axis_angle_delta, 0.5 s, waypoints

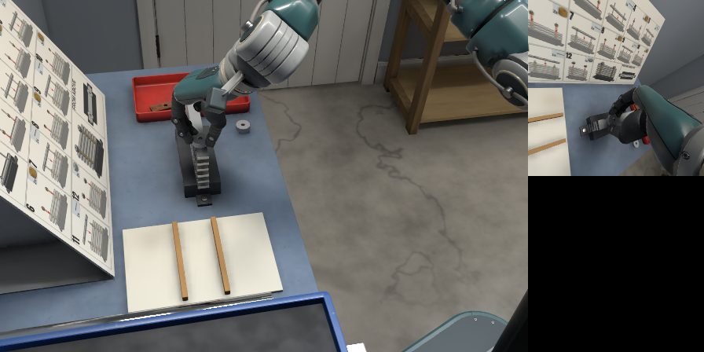R 467 -428 117, 1 -1 -100, 43 -90 1, 15, tips 11 31 124, 23 60 125, 7 62 125, -10 43 56, -22 42 51. Camera 825 211 782, -42 -56 -72, -82 57 5

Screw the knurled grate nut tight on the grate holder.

position: 0.0 0.0 0.2; rotation: 0.49 0.22 -0.84 0.2; gripper: 0.1; thumb: 0.3 0.6 -0.2; index: 0.0 -0.2 -0.1; middle: 0.0 -0.3 -0.2; ring: -0.1 0.0 0.0; little: 0.0 0.0 0.1
